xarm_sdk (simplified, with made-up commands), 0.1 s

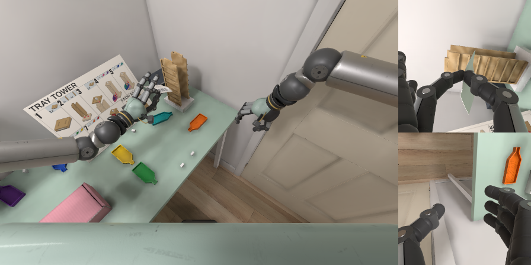R 529 -196 974, 18 29 -94, 51 79 34, 56, tips 0 -38 145, 23 36 147, 0 36 147, -23 36 146. L 621 168 1038, 82 -57 -5, -8 -3 -100, 0, tips 0 6 143, 23 -85 142, 0 -5 146, -23 -78 145. Base. Head 0 56. Camera 126 0 1504, 56 0 -83, 0 -100 0
right.set_servo_cartesian([528.9, -196.1, 973.6, 160.2, -0.2, 147.3])
right.set_gripper_position(380)
right.move_thumb(0.0, -37.8, 144.7)
right.move_index(23.0, 36.0, 146.5)
right.move_middle(0.0, 36.3, 146.6)
right.move_ring(-23.0, 35.5, 146.5)
left.set_servo_cartesian([620.9, 168.3, 1037.7, -93.0, -3.9, -124.5])
left.set_gripper_position(0)
left.move_thumb(0.0, 6.1, 143.0)
left.move_index(23.0, -84.9, 142.5)
left.move_middle(0.0, -5.3, 145.7)
left.move_ring(-23.0, -78.4, 145.1)
base.move(0.0, 0.0, 0.0)
head.move(0.1, 56.0)

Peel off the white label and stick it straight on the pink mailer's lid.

right.set_servo_cartesian([528.9, -196.0, 973.7, 160.1, -0.2, 147.3])
right.set_gripper_position(379)
right.move_thumb(0.0, -37.4, 144.6)
right.move_index(23.0, 35.3, 146.8)
right.move_middle(0.0, 36.0, 146.5)
right.move_ring(-23.0, 36.3, 146.3)
left.set_servo_cartesian([587.5, 134.8, 1022.9, -93.1, -4.6, -129.0])
left.set_gripper_position(2)
left.move_thumb(0.0, -12.6, 132.1)
left.move_index(23.0, -84.8, 142.5)
left.move_middle(0.0, 26.7, 124.0)
left.move_ring(-23.0, -78.2, 145.2)
base.move(-0.2, 0.2, 0.0)
